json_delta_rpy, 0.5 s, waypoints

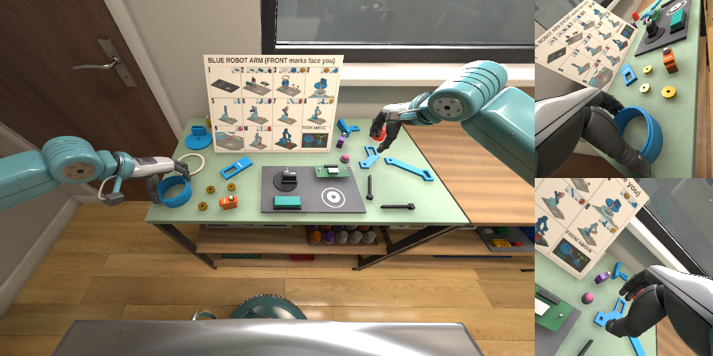R 565 -313 929, 0 0 -100, 99 -10 0, 49, tips 16 14 124, 21 79 126, 4 79 126. L 464 278 836, -1 0 -100, -78 62 1, 87, tips 15 11 123, 21 -92 126, 4 -91 125. Base. Camera 174 0 1275, 59 0 -80, 1 -100 0

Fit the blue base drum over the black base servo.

{"right": {"position": {"x": 0.2, "y": -0.2, "z": -0.3}, "rotation": {"roll": 0.2, "pitch": 0.1, "yaw": -0.6}, "grip": 0.52, "thumb": {"thumb_x": 0.0, "thumb_y": 0.1, "thumb_z": 0.0}, "index": {"index_x": -0.1, "index_y": 0.3, "index_z": -0.1}, "middle": {"middle_x": 0.0, "middle_y": 0.1, "middle_z": 0.0}}, "left": {"position": {"x": 0.1, "y": 0.1, "z": 10.4}, "rotation": {"roll": -0.2, "pitch": 0.0, "yaw": 0.3}, "grip": 0.75, "thumb": {"thumb_x": 0.5, "thumb_y": -15.5, "thumb_z": 3.5}, "index": {"index_x": -0.9, "index_y": 10.6, "index_z": 0.7}, "middle": {"middle_x": 0.0, "middle_y": 7.0, "middle_z": -1.0}}, "base": {"forward": 0.2, "left": -0.7, "turn_left": 0.0}}
